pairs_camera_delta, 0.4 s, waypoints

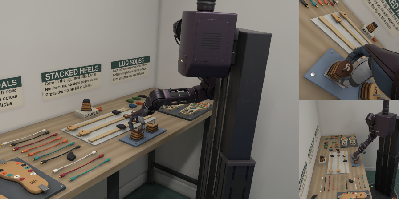R -61 142 1362, -6 95 30, -80 -22 55, 42, tips 12 10 104, 20 65 105, 5 65 105, -9 36 47, -18 35 43. Base. Camera 601, 5 -95 -30

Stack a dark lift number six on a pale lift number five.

position x=+0 y=+1 z=+0 rotation rx=-0.1 ry=+0.0 rz=+0.0 grip=+2 thumb thumb_x=+0 thumb_y=-2 thumb_z=+0 index index_x=+0 index_y=+2 index_z=+0 middle middle_x=+0 middle_y=+2 middle_z=+0 ring ring_x=+0 ring_y=+0 ring_z=+0 little little_x=+0 little_y=+0 little_z=+0 | base forward=+0 left=+0 turn_left=+0.0
